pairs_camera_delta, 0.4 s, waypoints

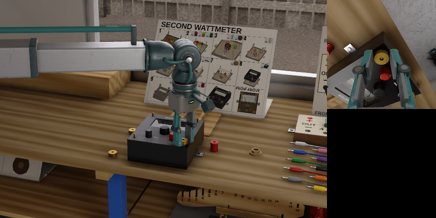R 53 76 1446, 0 93 37, -77 23 -60, 29. Base. Camera 702, 1 -93 -38

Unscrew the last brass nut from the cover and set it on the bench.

position x=+0 y=+0 z=+0 rotation rx=+0.0 ry=+15.3 rz=+6.2 grip=-16
